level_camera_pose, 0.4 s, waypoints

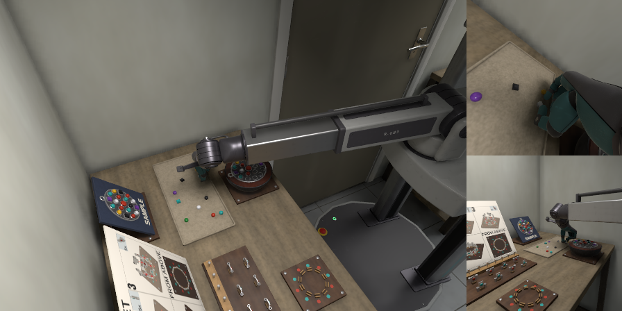R -115 815 748, 0 100 0, -28 0 96, 1, tips 18 33 104, 19 63 105, 6 36 87, -8 32 78, -18 32 70. Base. Camera 828, 0 69 72, 100 0 0
R471704437500600500472500596001t500500500i500500500m500500500r500500500l500500500 B500500500

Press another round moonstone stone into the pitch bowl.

R470706436500600500472500596000t500505500i501494499m499500500l500500499
